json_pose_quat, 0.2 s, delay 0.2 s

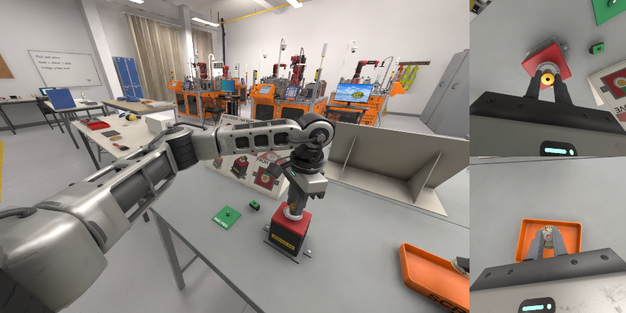R 537 -314 936, 65 10 -75, 15 -99 0, 18. L 465 56 991, 0 0 -100, 79 62 1, 25. Base. Camera 120 45 1301, 77 43 -47, 49 -87 0
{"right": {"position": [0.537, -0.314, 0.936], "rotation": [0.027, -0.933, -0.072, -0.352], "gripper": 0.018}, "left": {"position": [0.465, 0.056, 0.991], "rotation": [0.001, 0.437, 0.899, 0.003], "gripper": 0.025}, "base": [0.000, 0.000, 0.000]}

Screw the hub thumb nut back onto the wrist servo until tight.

{"right": {"position": [0.537, -0.314, 0.937], "gripper": 0.000}, "left": {"position": [0.465, 0.055, 0.991], "rotation": [0.000, 0.396, 0.918, 0.003], "gripper": 0.035}}
